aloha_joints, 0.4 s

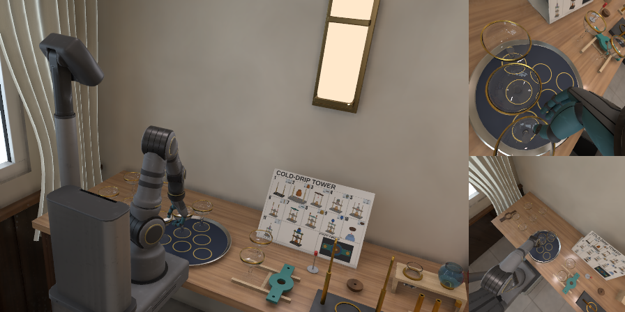R joints 19 8 35 132 -11 39 111, 367 98 109, 1 58 -81, 7 -81 -58, 20, tips 13 23 104, 18 56 105, 3 56 105. Torso joints 517. Base. Camera -786 -647 977, 84 37 -39, 43 -90 8
[0.335, 0.142, 0.605, 2.304, -0.186, 0.688, 1.930, 0.25, 0.013, 0.023, 0.104, 0.018, 0.056, 0.105, 0.003, 0.056, 0.105, 0.517, 0.000, 0.000, 0.000]

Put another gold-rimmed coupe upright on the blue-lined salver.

[0.352, 0.103, 0.592, 2.107, -0.181, 0.901, 1.926, 0.26, 0.013, 0.023, 0.104, 0.018, 0.056, 0.105, 0.003, 0.056, 0.105, 0.517, 0.000, 0.000, 0.000]
